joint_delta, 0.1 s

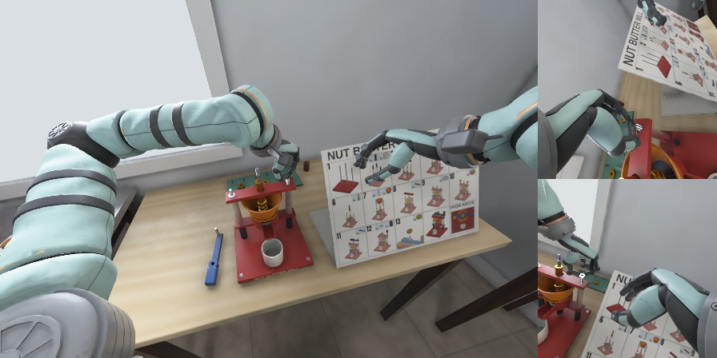R joints 97 57 -56 112 99 -62 78, 490 23 1109, -11 49 -86, 85 49 18, 26, tips 13 20 105, 20 59 105, 6 59 105. L joints 97 80 -63 126 104 -91 89, 487 182 1052, 1 1 -100, -98 18 -1, 5, tips 14 -25 91, 15 -48 91, 5 -37 54. Torso joints 192. Base. Head 28 29. Camera 174 43 1323, 66 41 -63, 46 -88 -9

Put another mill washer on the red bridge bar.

R500500500499500500499499t500500500m500499500 L496498499499498503499495t501496498i500504498m500500500 B500500500 E500500
